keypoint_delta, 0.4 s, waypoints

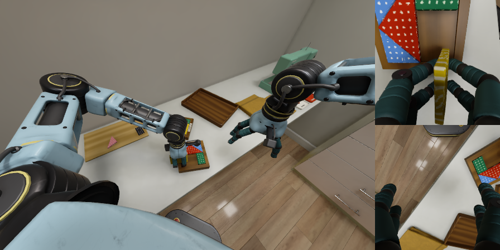R 213 352 220, 0 100 0, -92 0 38, 112, tips 19 -66 131, 19 66 131, -19 66 131, -19 -66 131. L -38 533 250, 0 100 0, 15 0 -99, 6, tips 19 21 130, 19 -1 130, -19 -1 130, -19 21 131. Base. Camera 597, 0 76 64, 100 0 0

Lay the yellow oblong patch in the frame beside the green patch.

R501500500500501500500500500 L550517481500499506502499495t500490497i500511494m500510495r500485495 B500500500
